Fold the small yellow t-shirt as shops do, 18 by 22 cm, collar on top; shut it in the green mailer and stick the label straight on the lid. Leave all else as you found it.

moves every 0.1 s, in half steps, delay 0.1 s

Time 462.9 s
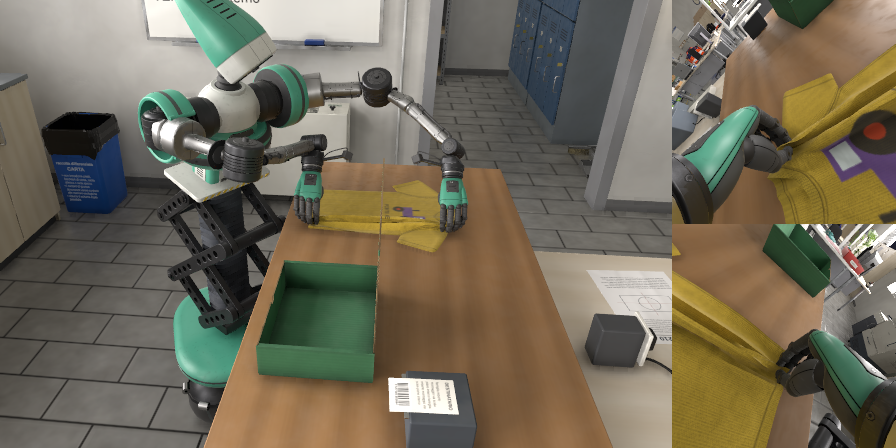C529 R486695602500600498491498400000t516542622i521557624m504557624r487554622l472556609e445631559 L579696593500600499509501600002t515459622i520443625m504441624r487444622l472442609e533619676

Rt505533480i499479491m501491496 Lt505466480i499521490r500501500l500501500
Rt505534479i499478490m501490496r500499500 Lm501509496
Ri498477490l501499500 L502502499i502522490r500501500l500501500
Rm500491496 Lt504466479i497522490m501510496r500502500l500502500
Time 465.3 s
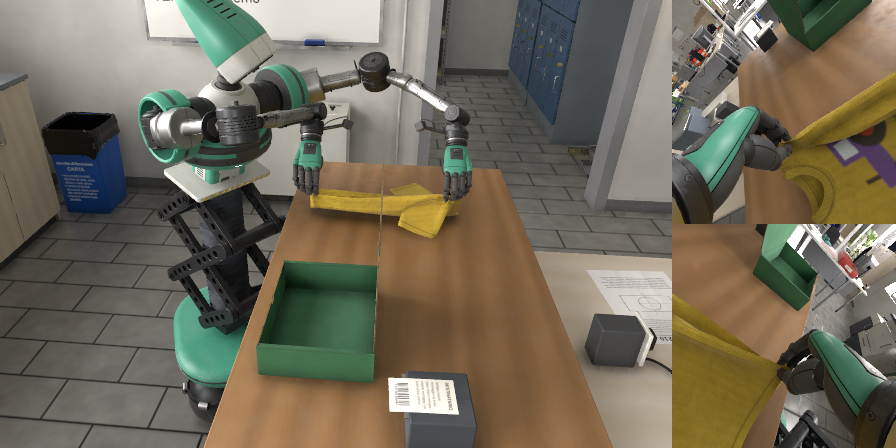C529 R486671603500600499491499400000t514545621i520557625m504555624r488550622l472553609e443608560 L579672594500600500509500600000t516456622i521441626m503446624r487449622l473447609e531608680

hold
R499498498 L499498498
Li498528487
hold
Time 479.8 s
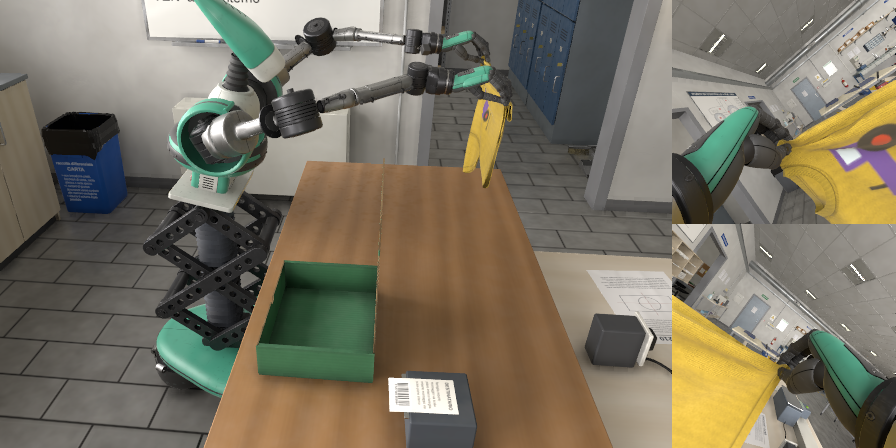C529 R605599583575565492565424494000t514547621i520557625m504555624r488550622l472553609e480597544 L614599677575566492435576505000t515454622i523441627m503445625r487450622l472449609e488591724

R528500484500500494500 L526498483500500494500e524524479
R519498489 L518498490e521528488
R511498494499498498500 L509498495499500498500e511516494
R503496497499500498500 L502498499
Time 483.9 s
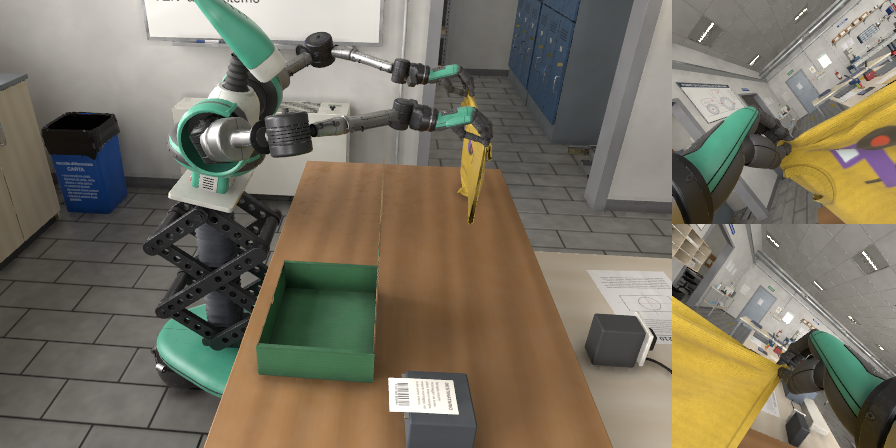C529 R593625581570571493571430493000t514547621i520557625m504555624r488550622l472553609e475605533 L602626674569572493429570506000t515454622i523441627m503445625r487450622l473449609e487603734

R459536504501500508500 L459538504501500508500
R459536504501500508500 L459536504501500508500
R459536504501500510500 L459536504501500510500
R459538504501500510500 L459536504501500510500
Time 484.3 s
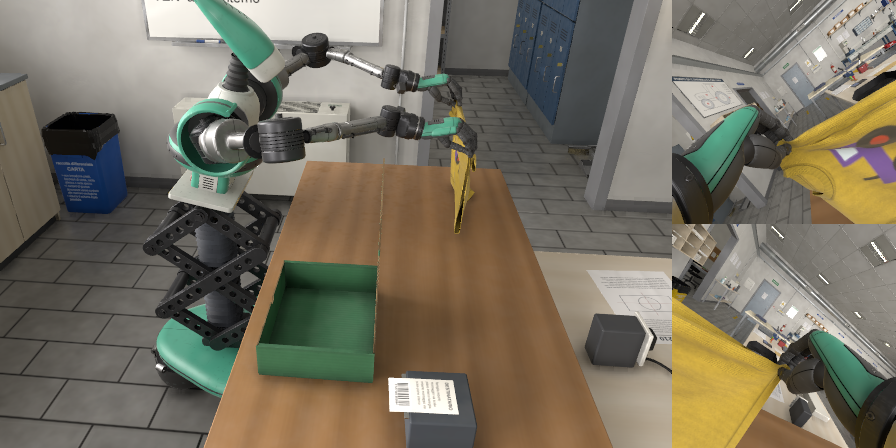C529 R585633581566575494575434493000t514547621i520557625m504555624r488550622l472553609e472606529 L594634675565576493425565506000t515454622i523441627m503445625r487450622l473449609e484604739

R459536504501500510500 L461536503501500510500
R459536504500498511500 L461538503501500510500
R459536504500500511500 L459538504501500510500
R459536504501500510500 L459538504500500511500
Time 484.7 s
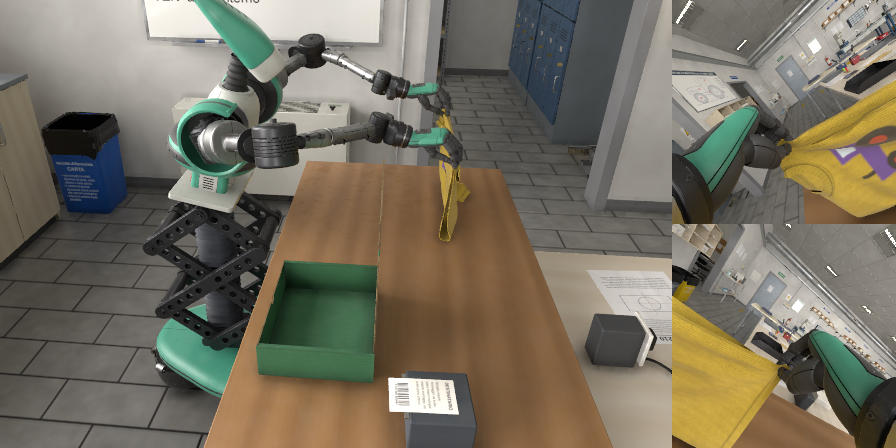C529 R576641582560580494579440493000t514547621i520557625m504555624r488550622l472553609e469608525 L585642676560580494420560507000t515454622i523441626m503445625r487450622l473449609e480606743

R459536504502500512500 L459536504500500513500
R459534504500500513500 L461536503502500512500
R459534504500500511500e489500493 L459536504501500510500
R459536504501500510500e486500490 L459536504501500510500e486516515
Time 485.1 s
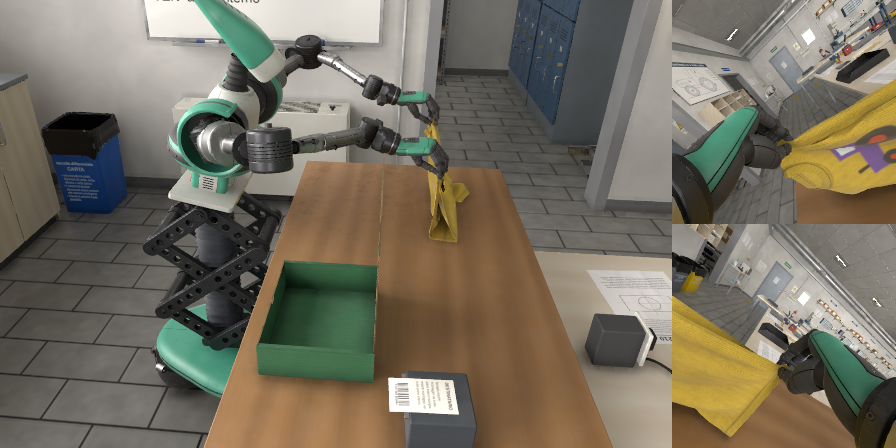C529 R568649583554584494584446492000t514547621i520557625m504555624r488550622l472553609e466610523 L576650676553584495416554507000t515454622i523441626m503445625r487450622l473449609e477607746

R459534504501500510500 L459536504502500512500
R459536504500500513500 L459538504500500513500
R458534502500500513500 L459536504500500511500
R457534504502500512500 L459536504501500510500
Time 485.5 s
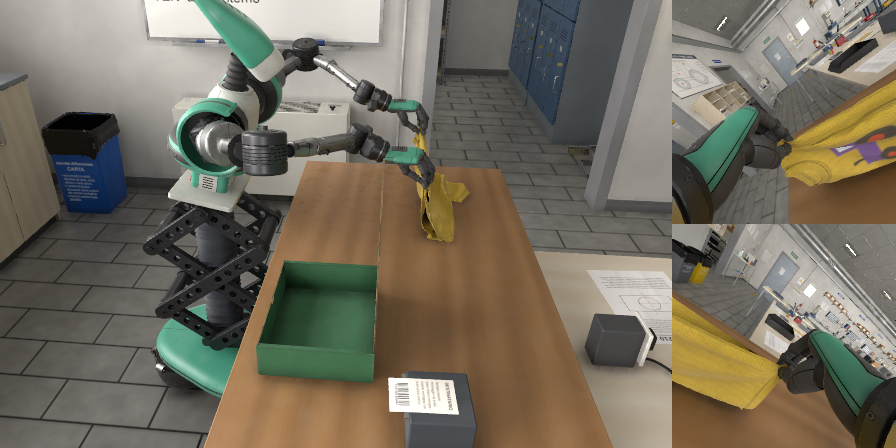C529 R559657584547588495588453492000t514547621i520557626m504555624r488550622l472553609e463610521 L568657677547588495412547507000t515454622i523441626m503445625r487450622l472449609e474610749

R457534504501500510500 L459534504502500512500
R457534504501500510500 L459534504502500512500
R459534504500500513500 L457534504500500513500
R456534502501500515500 L457536504500500513500
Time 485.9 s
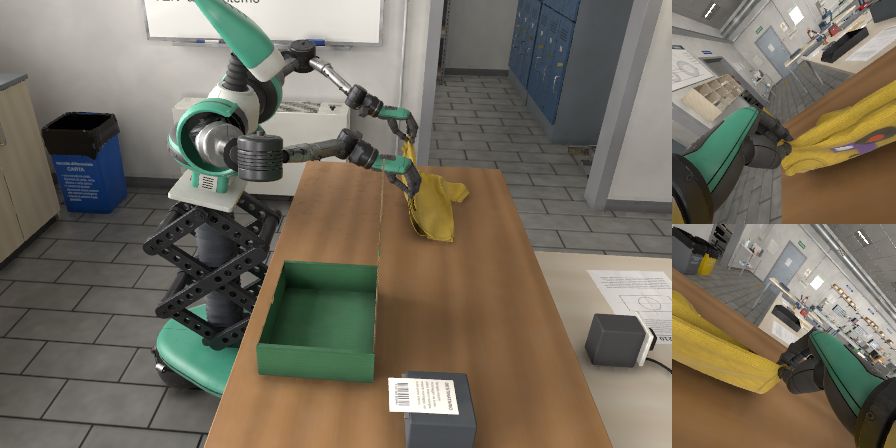C529 R550664585541591496591459491000t514547621i520557626m504555624r488550622l472553609e461612519 L559665678540592496409540507000t515454622i523441626m503446625r487450622l472449609e471612752

R457532504501500515500 L457534504503500514500
R455532505500500513500 L456534502503500514500
R456532502500500513500 L456532502501502515500
R455532503503500514500e489502493 L455532505500500513500
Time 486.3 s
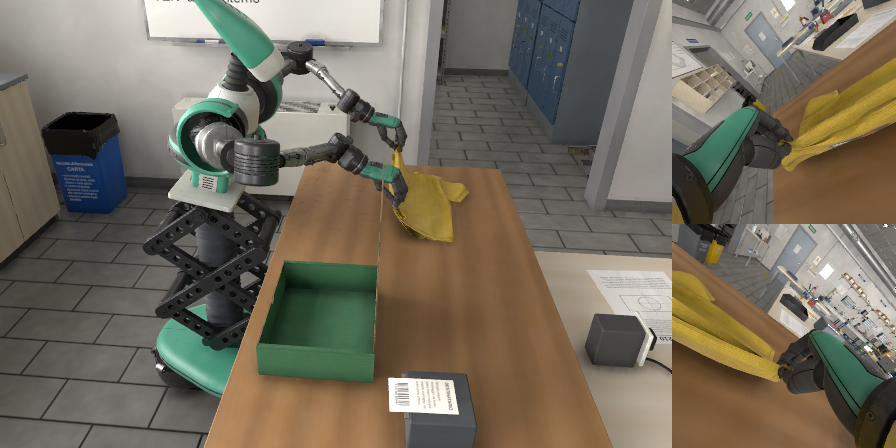C529 R541671586532595496594468491000t514547621i520557626m504555624r488550622l472553609e459614517 L549672679531595497405531508000t515454622i523441626m503446625r487450622l473449609e468614754

R455530503503500514500 L455532505500500513500
R455530505500500513500 L456532502503500514500
R457532504500500513500 L458534502503500514500
R459534504501500515500 L459536504503500514500
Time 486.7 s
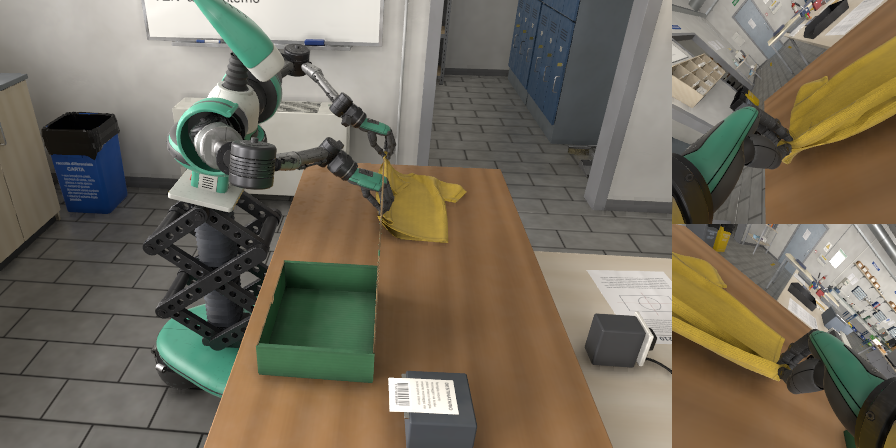C529 R531678586523597497597477491000t514548621i520557626m504555624r488550622l472553609e457615516 L540679679522597497403522509000t515454622i523441626m503446625r487450622l473449609e465617756

R459534504501500515500 L460536506501500515500
R461536503500500513500 L459536504500500513500
R463536502501500510500 L463538502500500511500
R467534503501500510500 L469536502501500508500
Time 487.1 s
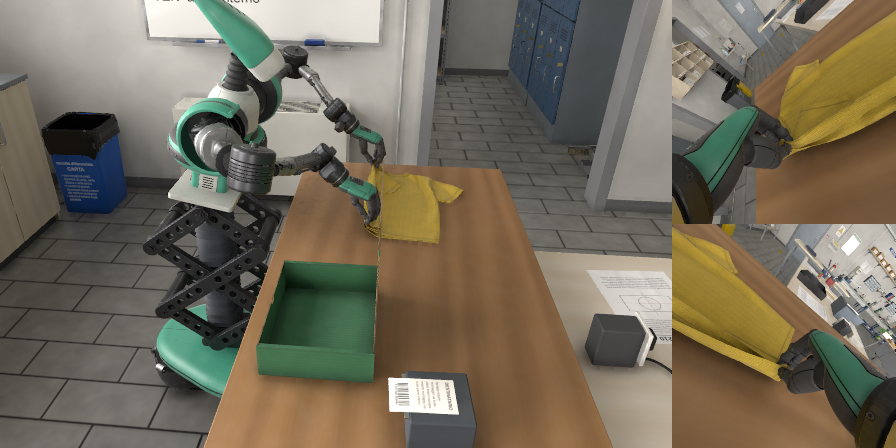C529 R523686587514599498599486491000t514548621i520557626m504555624r488550622l472553609e456617515 L531687680513599498401514509000t515454622i523441626m503446625r487450622l473449609e463619757

R473528503501500508500 L473532503503500508500
R480524503500500506500 L479524501502500506500
R485516501 L485518501499500504500
R492508501501500502500
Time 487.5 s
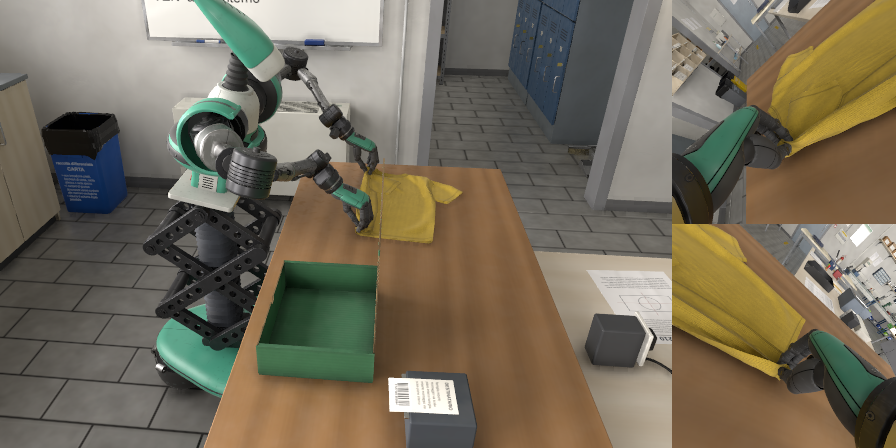C529 R517691588509600499599491490000t514548621i520557626m504555624r488550622l472553609e456620515 L526693681509600499401509509000t515454622i523441626m503446625r487450622l473449609e462620758

L498502501
hold
L500500500
hold
B499500500
B490500500
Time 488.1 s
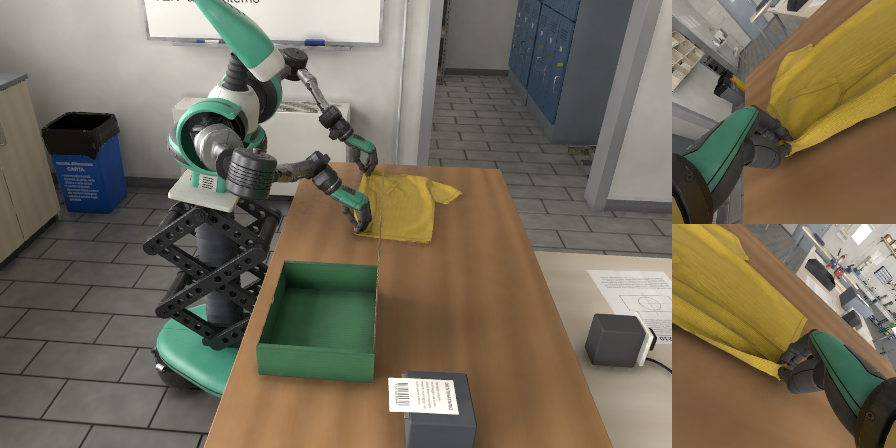C529 R517692588509600499599491490000t514548621i520557626m504555624r488550622l472553609e456620515 L525693681508600498401508509000t515454622i523441626m503446625r487450622l473449609e462621758

B476500500
B464500500
B463500500
B473500500
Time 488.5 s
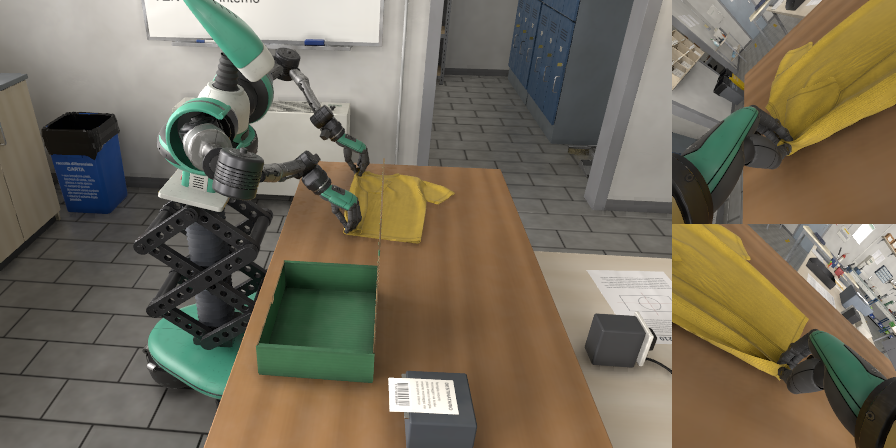C529 R507692589508600499599492490000t514548621i520557626m504555624r488550622l472553609e448620515 L515694682508600498401508509000t515454622i523441626m503446625r487450622l472449609e454621758

hold
hold
hold
hold
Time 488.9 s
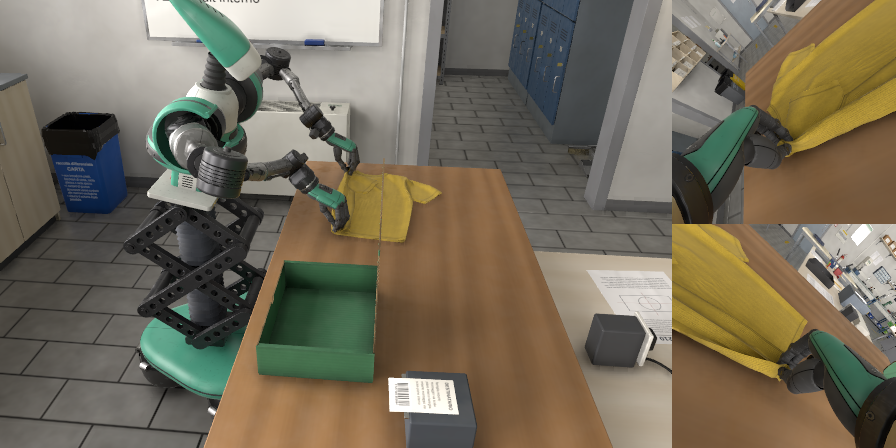C529 R502693589508600499599492490000t514548621i520557626m504555624r488550622l472553609e441620516 L511694682508600498401508509000t515454622i523441626m503446625r487450622l473449609e446621759

hold
hold
hold
hold
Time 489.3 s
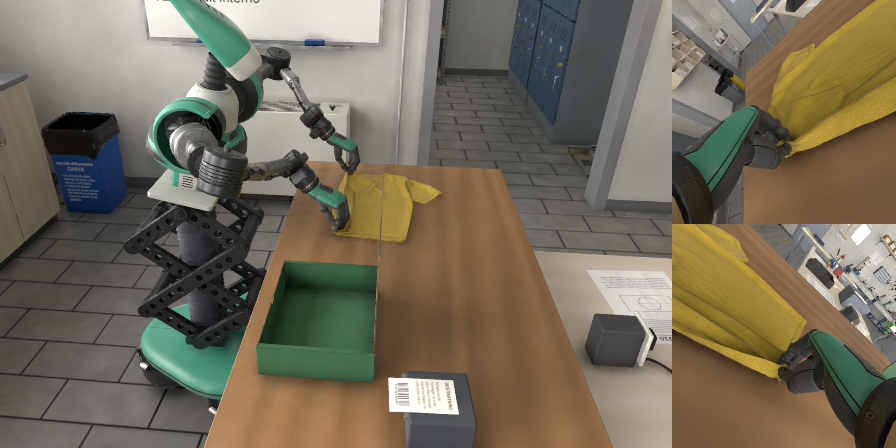C529 R502692589509600499599491490000t514548621i520557626m504555624r488550622l472553609e441620516 L510693682508600498401508509000t515454622i523441626m503446625r487450622l473449609e447621759

hold
hold
hold
hold
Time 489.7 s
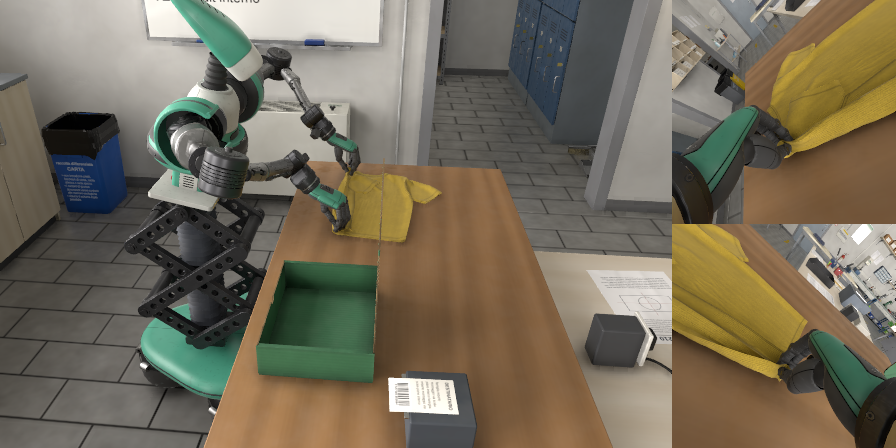C529 R502692589509600499599491490000t514548621i520557626m504555624r488550622l472553609e441620516 L510693682508600498401508509000t515454622i523441626m503446625r487450622l473449609e447621759

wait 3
Rt507531480
Rt505524487i499479491m501492497r500502500l500501500 Lt504473485i497523490m502508496r500499500l500498500
Rt502506497i500490496m500498499r500505500l500504500 Lt501491496i498512495m501503498r500495500l500495500
Rt500490503i499500499m500503500r500508500l500507500 Lt500508501i498501498m501496500r500492500l500491500
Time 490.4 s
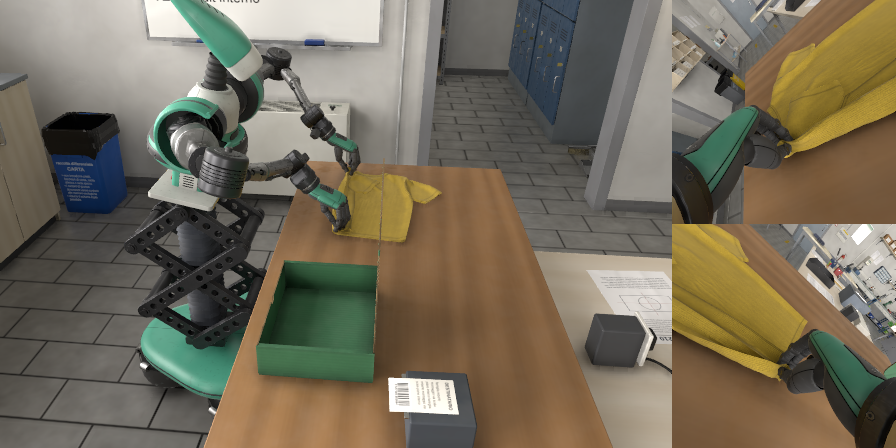C529 R502692589509600499599491490000t515548621i522557626m504555624r488550622l472553609e441620516 L511693682508600498401508509000t515454622i523441626m503445625r487450622l473448609e447621759

Rt500486504i498502500m500504501r500508500 Lt499512502i498500499m500496500r500491500l500494500
Rt501485504i498502500l500505500 Lt500513502m501496500l500494500
Ri499503500m500503501r500503500l500504500 Lt500510502i500498500m500496501
R500498500t500494500i499505500m500505500r500505500l500506500 L500498500t500507501i500495500m500495501r500495500l500494500
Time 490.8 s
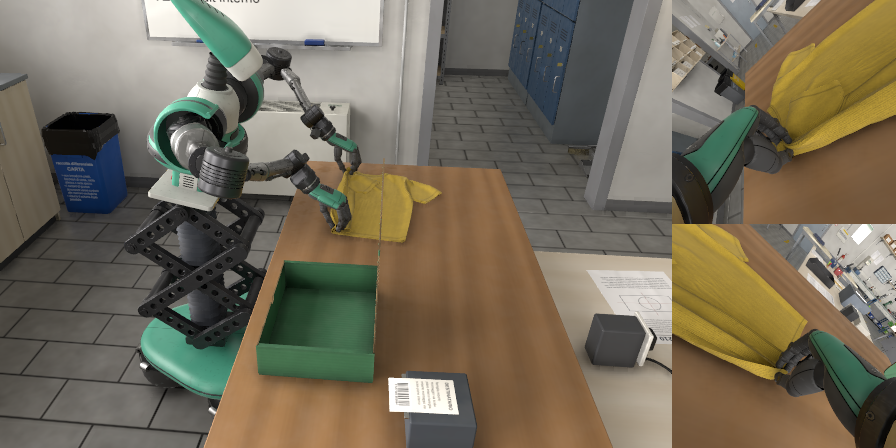C529 R502692589508600499599491490008t515536624i521558625m504559625r488559622l472560609e441620516 L511693682508600498401508509008t515464624i521441625m504441625r487441622l472440609e447621759

Rt500500499i500501500m500501500r500501500l500502500 Lt500501500m500498500r500497500l500497500
R500496500t500496499i501506500m500505499r500506500l500506500 L500496500t500505500i500492500m500494500r500493500l500492500
R500496500t500499500i501502500m500501500r500502500l500502500 L500496500t500500499i500499500m500499500r500498500l500498500
R500494500t500493500i500507500m500507500r500507500l501507500 L500494500t500506500i500495500m500493500r500494500l500493500
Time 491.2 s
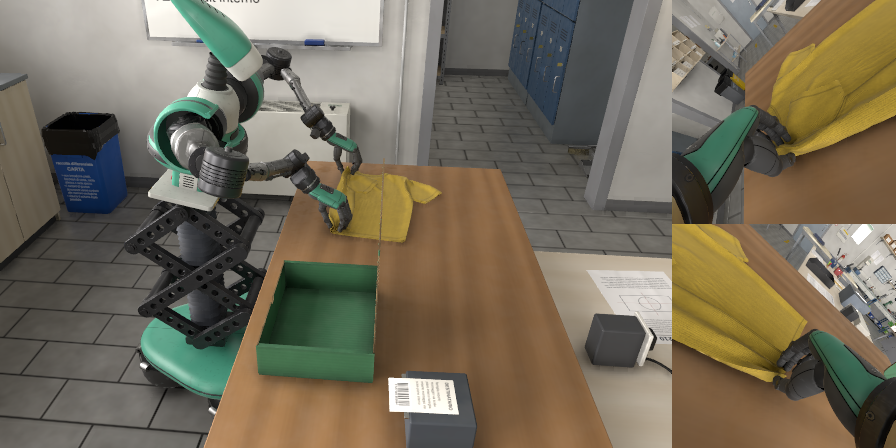C529 R502692589508600499599491490015t515531624i521562625m504562625r487562622l472564609e441620516 L511693682508600498401508509018t515470625i521436625m504437625r487437622l472435609e447621759

R500494500501500502500t500498500i500502500m500503500r500502500l501502500 L500494500501500502500t500501500i500499500m500498500r500498500l500499500
R500492500t500493500i500507500m500507500r500507500l500507500 L500490500t500507500i500493500m500493500r500493500l500493500
R500488500501500502500t500499500i500501500m500501500r500501500l500501500 L500486500501500502500t500502500i500499500m500499500r500499500l500499500
R504470501499500504500t500493500i500506500m500506500r500507500l500506500 L503472501499500504500t500507500i500494500m500494500r500494500l500494500
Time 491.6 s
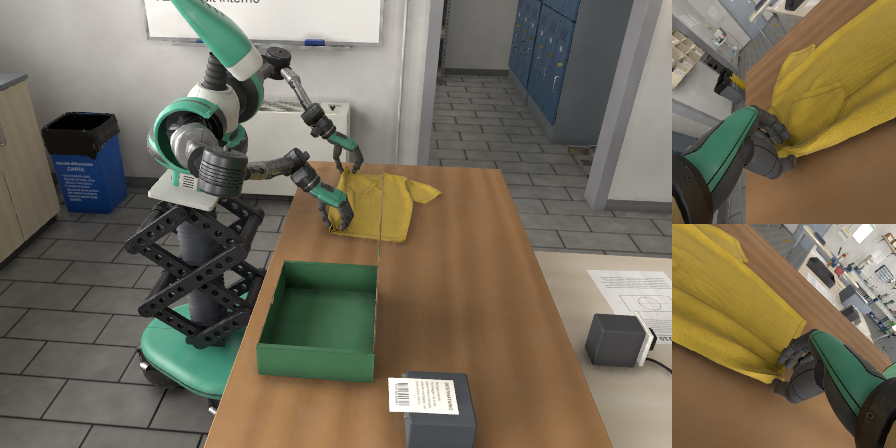C529 R502691589508600499599492490026t515526624i521567625m504568625r487568622l473570609e441619516 L511692682507600498401507509027t515474624i521432625m504432625r487431622l472430610e447620759

R508452499t500498500i500502500m500502500r500502500l500502500 L509454501499500504500t500502500i500499500m500499500r500499500l500499500
R515438499499500504500t500493500i500507500m500507500r500507500l500507500 L515438499499500504500t500507500i500493500m500493500r500493500l500493500
R518434496500500506500t500498500i500502500m500501500r500501500l500502500 L516432499502500506500t500501500i500499500m500499500r500499500l500498500
R521432495t500493500i500506500m500506500r500506500l500506500 L520432502502500506500t500506500i500494500m500494500r500494500l500493500
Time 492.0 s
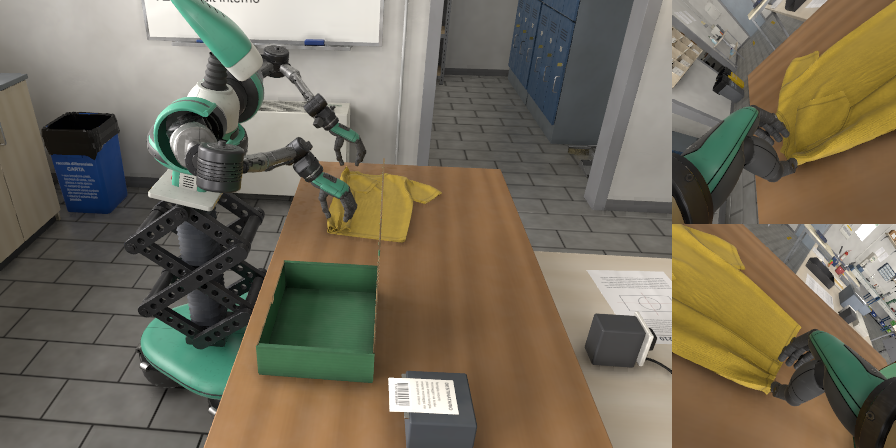C529 R503682589505600499599495490036t515521624i521572625m504572625r487573622l472575610e440616516 L512683682505600498400505509037t515479624i521428625m504427626r487427622l472425610e446618759

R525436491501500504500t500498500i500501500m500501500r500501500l500501500 L522434503t500501500i500499500m500499500r500499500l500499500
R526438489t500494500i500506500m500507500r500506500l500506500 L525436506499500503500t500506500i500494500m500494500r500494500l500494500
R527440486501500502500t500499500i500501500m500502500r500501500l500501500e496476506 L529438509499500503500t500501500i500499500m500499500r500499500l500500499
R527446486499500503500t500496500i500505500m500505500r500505500l500505500 L529446509501500502500t500505500i500495500m500495500r500495500l500496499
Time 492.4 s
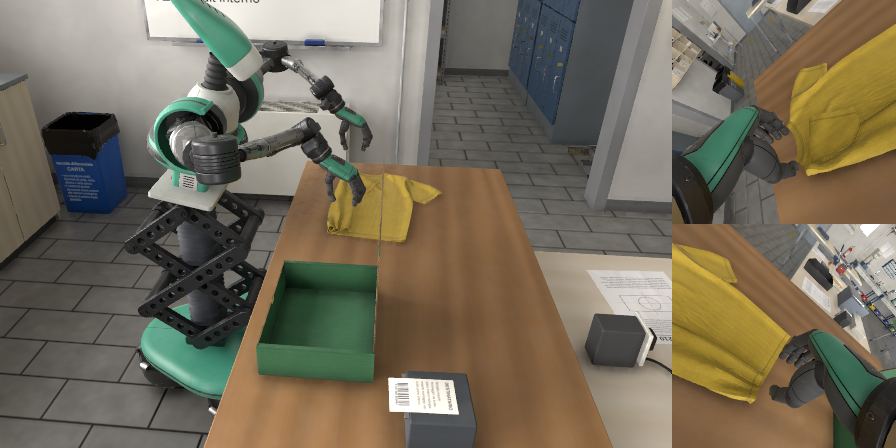C529 R508669588502600500600498490045t515517624i521577625m504577625r487577622l472580610e439612516 L517670683502600499400502509045t515483624i521423625m504423626r487423622l472420610e446613758

R525454487t500499500i500501500m500501500r500502500l500501499 L527454510501500502500t500501500i500499500m500499500r500499500l500499500
R519466489501500502500t500497500i500503500m500502500r500503500l500503499 L522464507501500502500t500503500i500497500m500497500r500497500l500497500
R514474491m500501500 L515474505
R509486495 L508486504
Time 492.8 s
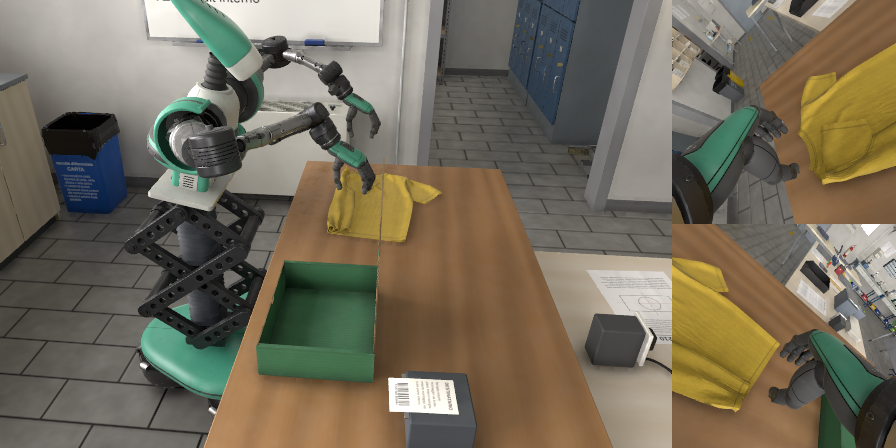C529 R513659585500600500600500491052t515514624i521580625m504581625r487581622l472583609e438608517 L522660685500600499400500509052t515486624i521420625m504419626r487419622l472417609e447609757

L503494503500500500500
R500498500
hold
hold
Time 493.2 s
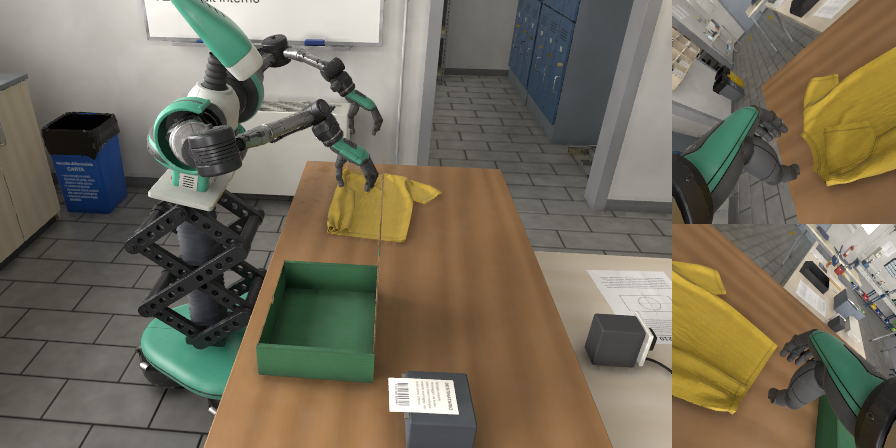C529 R514657584500600500600500491054t515512624i521581625m504581625r487582622l472584609e438608517 L523659685500600499400500509055t514488624i521418625m504418626r487418622l472416609e447609757

L501498502
L505496509499498498500
L510492522497494497500
L517488536497490497500
L522484550496486495500e477512512
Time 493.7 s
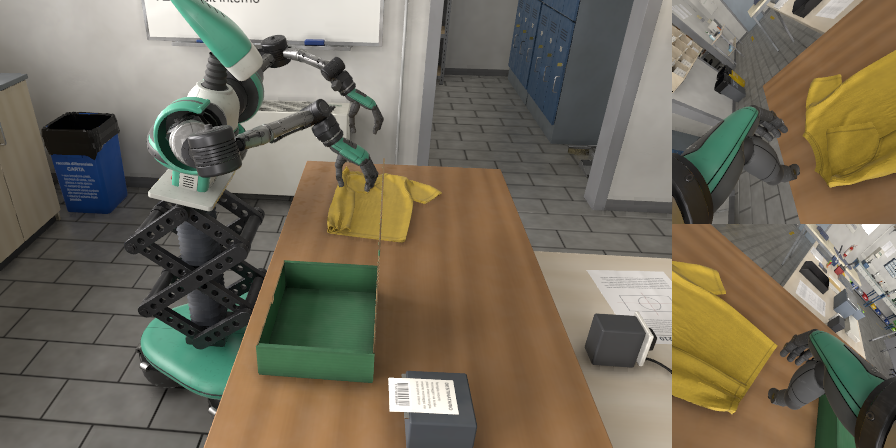C529 R514657584500600500600500491054t515512624i521581625m504581625r487582622l472584609e438608517 L525658687501600498400501507055t514488624i521418625m504418626r487418622l472416609e446610757

L525482561494484494500e469514515
L527482571491482493500e465522516
L528482581490478491500e464530517
L526486588488476491500e463536515
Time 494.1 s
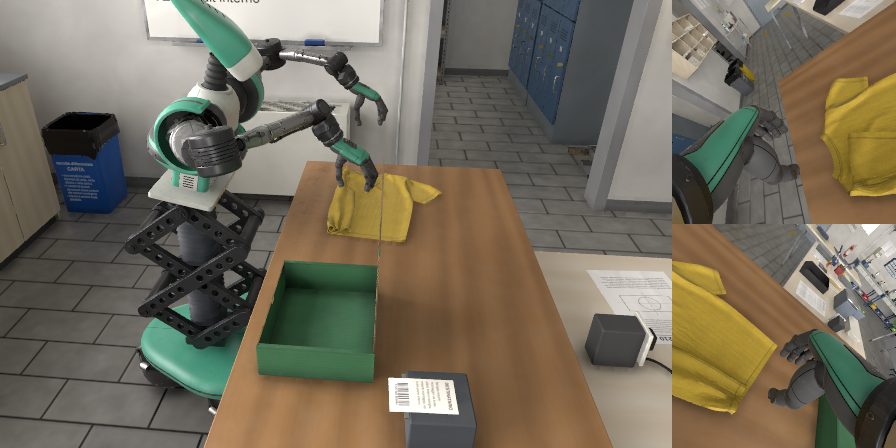C529 R514657584500600500600500491054t515512624i521582625m504581625r487582622l472584609e438608517 L530654699505600493400505496055t514488624i521418625m504418626r487418622l472416609e441613760

L526490593486476490500e464548512
L526498593484478491500
L524508587480480492500
Re502500499 L524516576478480493500e484572501
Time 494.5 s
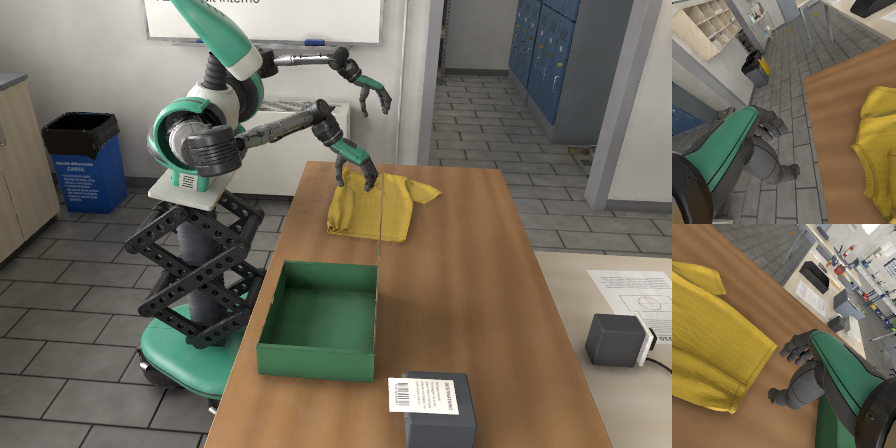C529 R514657584500600500600500491054t515512624i521582625m504581625r487582622l472584609e438608517 L536652717514598485403510479055t514488624i521418625m504418626r487418622l472416609e433623763

L528526562477482493500e496580495
L536534543475488494500e509586488
L540542522475492494500e521584480
L545544497477498495500e533582474
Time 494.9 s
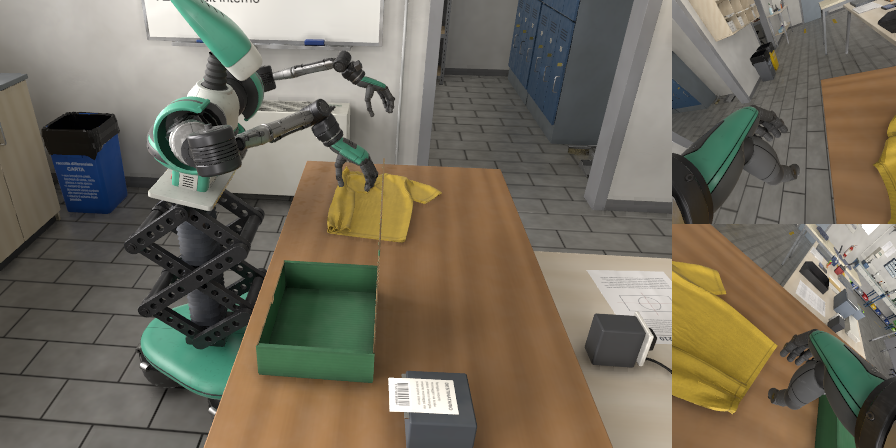C529 R514657584500600500600500491054t515512624i521582625m504581625r487582622l472584609e438608517 L542657730520593470407510466055t514488624i521418625m504418626r487418622l472416609e432638763

L554540473479502495500e547574465
L560532454483506495500e560564458
L566516439492510494500e568550453
L566504428498512494500
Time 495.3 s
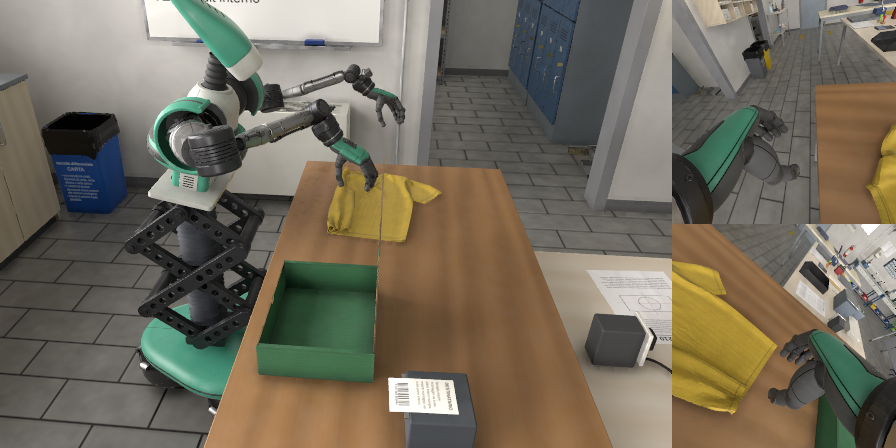C529 R514657584500600500600500490054t515512624i521582625m504581625r487582622l472584609e438608517 L553665724523587456406507465055t514488624i521418625m504418626r487418622l472416609e441654756

L565492420502514493500
L561488409507516495500
L557492396510520499500
L547498384516522503500e580488438
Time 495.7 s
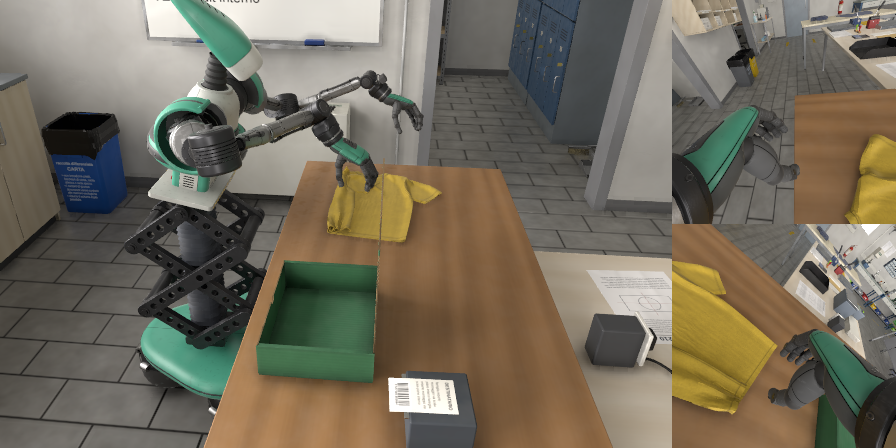C529 R514657584500600500600500490054t515512624i521582625m504581625r487582622l472584609e438608517 L567665708520587455403510476055t514488624i521418625m504418626r487418622l472416609e457659745

L536506377520524510500e576478438
L523506378525524510500e573470435
L515502385527524510500e564466435
L511492397528522507500e557462438
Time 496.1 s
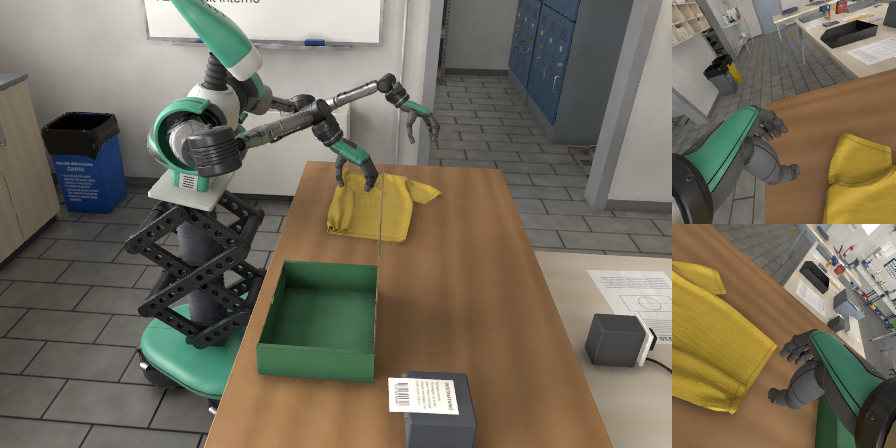C529 R514657584500600500600500490054t515512624i521582625m504581625r487582622l472584609e438608517 L574666683508593465400507494055t514488624i521418625m504418626r487418622l472416609e473655731

L505488411527520505500e548460443
L503484425527518503500e539460448
L502482438526514502500e530462453
L499482449523510500500e524466460
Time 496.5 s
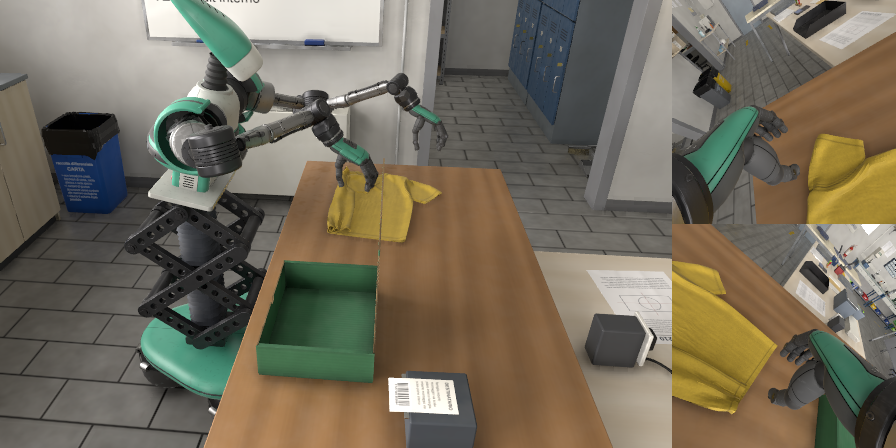C529 R514657584500600500600500491054t515512624i521582625m504581625r487582622l472584609e438608517 L575664664500599483401502510055t514488624i521418625m504418626r487418622l472416609e484647719

L499482462519508500500e517472469
L500486475515506499500e512478479
L499490484510504499500
hold
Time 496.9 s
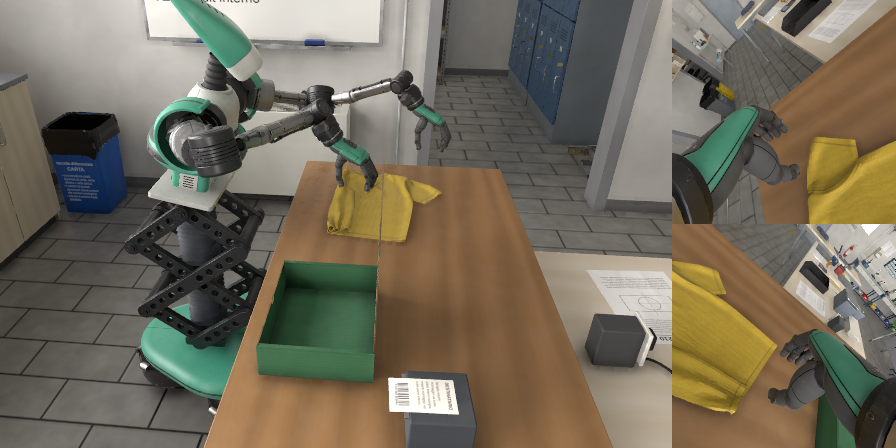C529 R514657584500600500600500491054t515512624i521582625m504581625r487582622l472584609e438608517 L575661656500600498401500517055t514488624i521418625m504418626r487418622l472416609e488641712

hold
hold
R499500503
R498502505503502501500
R494506513510504503500
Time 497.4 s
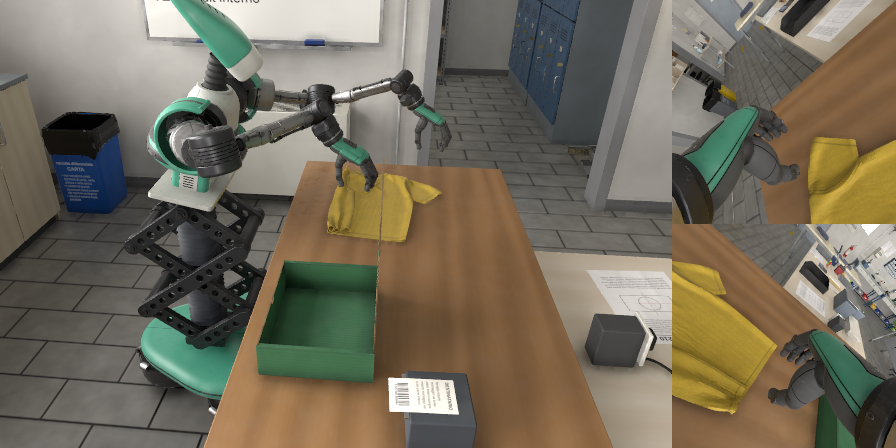C529 R514657584500600500600500490054t515512624i521582625m504581625r487582622l472584609e438608517 L575661656500600500402500517055t514488624i521418625m504418626r487418622l472416609e488640711

R491510522521506505500
R486514532530510507500
R480518541536514511500
R475520551543518515500
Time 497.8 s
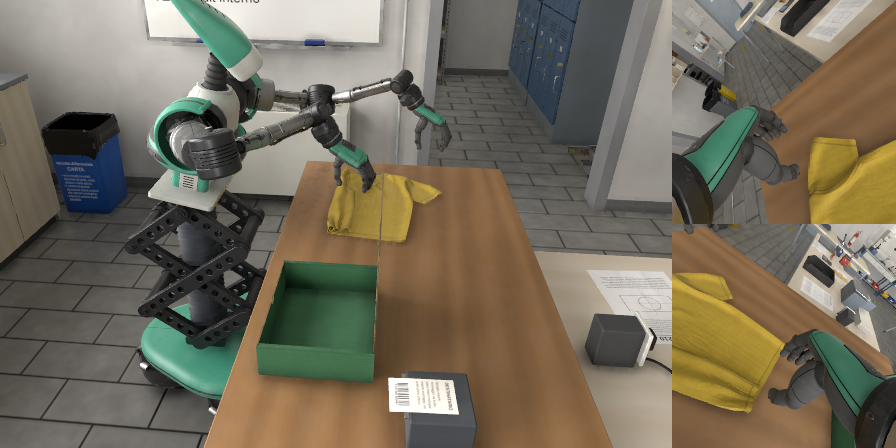C529 R512659589497599513599504486054t515512624i521582625m504581625r487582622l472584609e438610516 L575661656500600500402500517055t514488624i521418625m504418626r487418622l472416609e488640711

R472518559553522520500
R467512564561528523500
R464506568566532530500
R462498568570536537500
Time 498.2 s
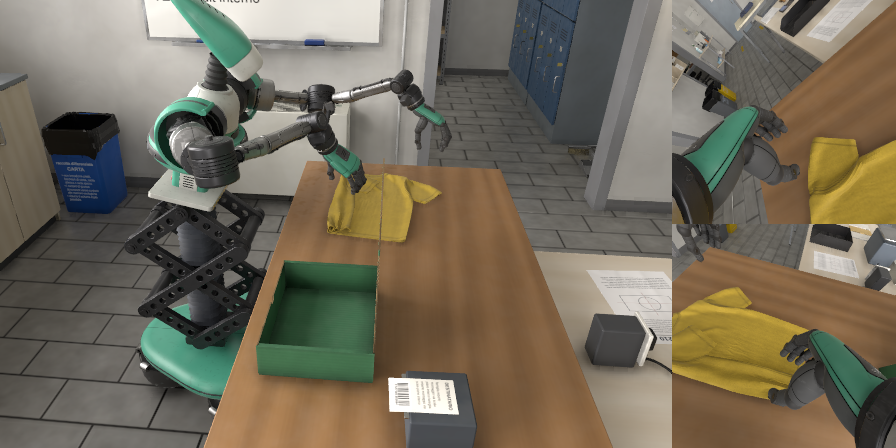C529 R506663602490587548594524476054t515512624i521582625m504581625r487582622l472584609e437614515 L575661656500600500402500517055t514488624i521418625m504418626r487418622l472416609e488640711

R464490568576542543500
R465482563579548551500
R468474555582552560500
R476466546586554570500e475536490
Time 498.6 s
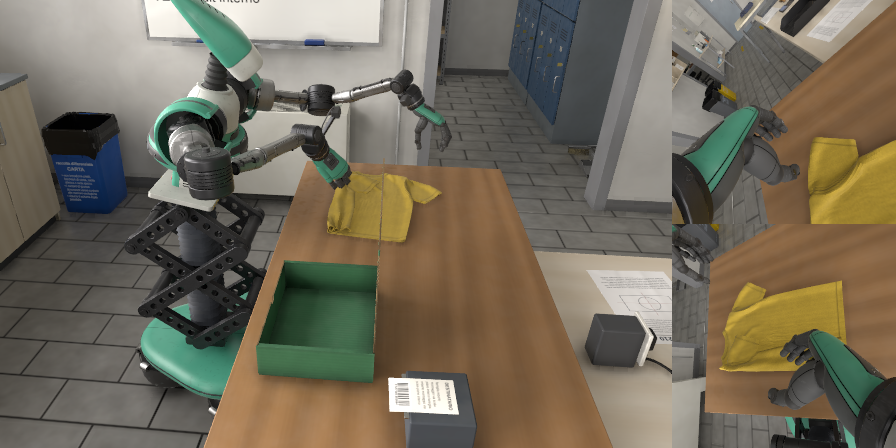C529 R499660618491547588573563474054t515512624i521582625m504581625r487582622l472584609e434620513 L575661656500600500402500517055t514488624i521418625m504418626r487418622l472416609e488640711

R485458537589556579500e476538491
R502444529599558589500e478534493
R532424519606558590500e490528495
R565410505605554582500
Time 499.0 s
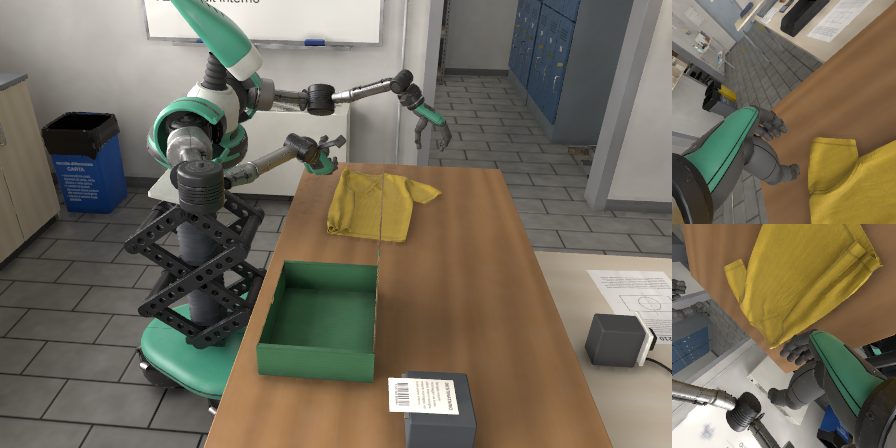C529 R497649627521486597522597509054t515512624i521582625m504581625r487582622l472584609e430627511 L575661656500600500402500517055t514488624i521418625m504418626r487418622l472416609e488640711

R593406489600548567500 L500498500
R611414472592548557500
R621430452589552556500
R627446433591556560500e540522518
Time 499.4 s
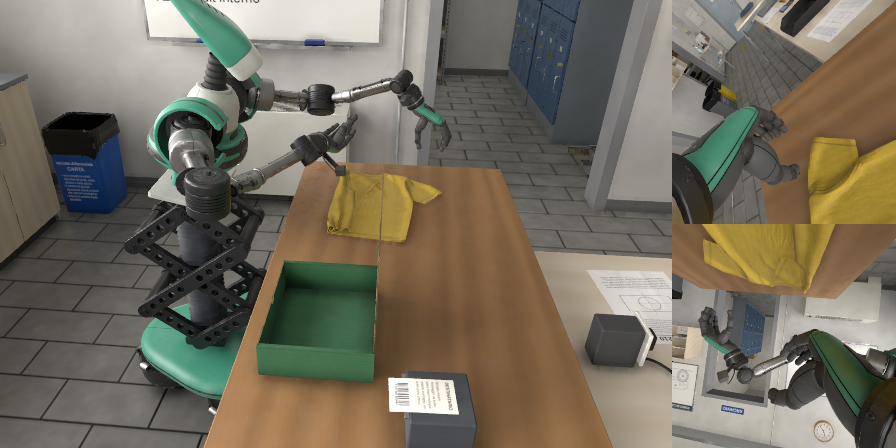C529 R516629623568452556491570571054t515512624i521582625m504582625r487582622l472584609e434631513 L575661656500600500402500517055t514488624i521418625m504418626r487418622l472416609e488640711

R631468414595558566500e541532522
R626490399602560573500
R611512392605562571500
R587534396605562569500
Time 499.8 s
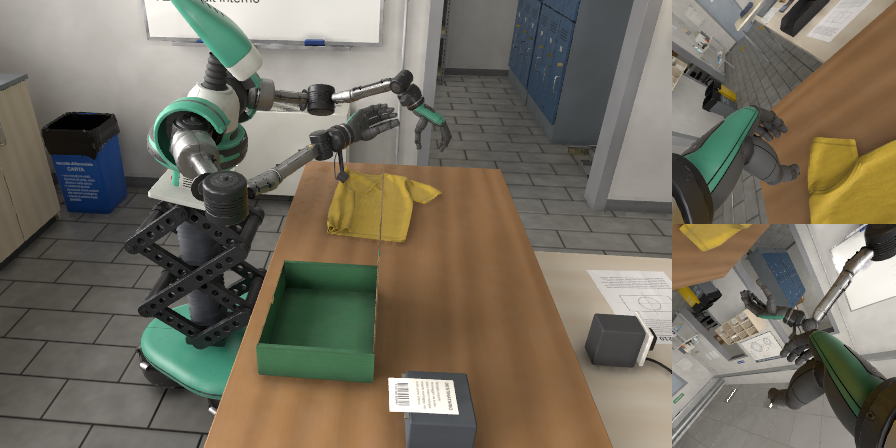C529 R544622604597476494508508599054t515512624i521582625m504581625r487582622l472584609e442635517 L575661656500600500402500517055t514488624i521418625m504418626r487418622l472416609e488640711

R563552408601562566500
R541566422596560564500
R521576440589556560500
R503578454582554558500
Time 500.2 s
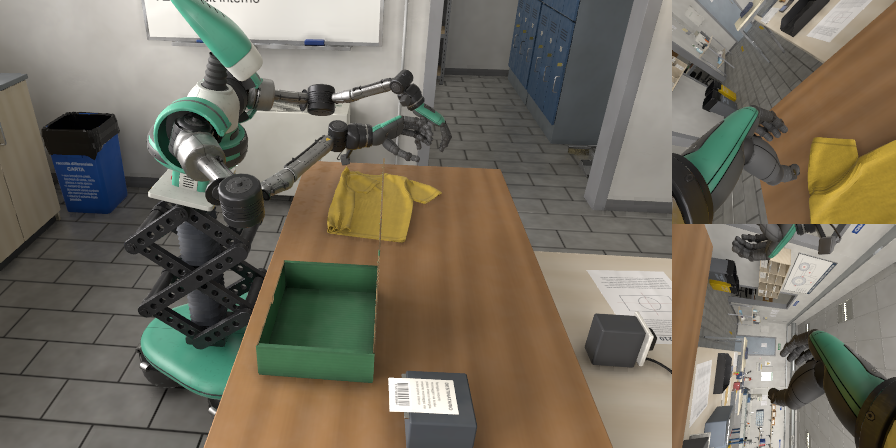C529 R557635583581541459557457570054t515512624i521582625m504582625r487582622l472584609e449640522 L575661656500600500402500517055t514488624i521418625m504418626r487418622l472416609e488640711

R489576470572552555500
R478568484563546552500
R470562493552542547500
R468550500545538544500e516520522
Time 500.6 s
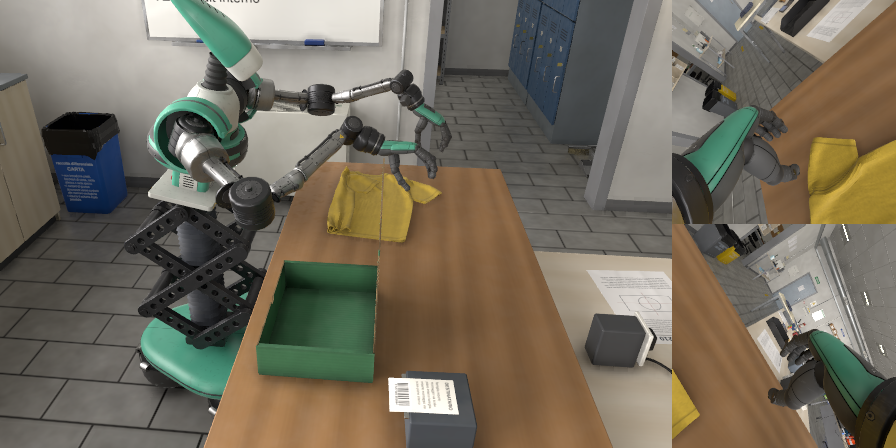C529 R554653577542586472591463520054t515512624i521582625m504581625r487582622l472584609e454644527 L575661656500600500402500517055t514488624i521418625m504418626r487418622l472416609e488640711

R468542505537532538500e515520520
R468532507528526533500
R473524507522520526500
R480516505515514520500
